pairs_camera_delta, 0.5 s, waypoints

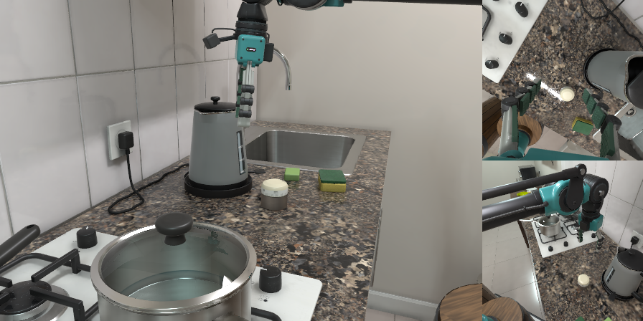R 3 -94 835, -10 95 28, -7 -29 95, 86. Camera 378, 1 -96 -29

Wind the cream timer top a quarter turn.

position x=+74 y=+51 z=+61 rotation rx=+0.7 ry=-12.2 rz=-7.6
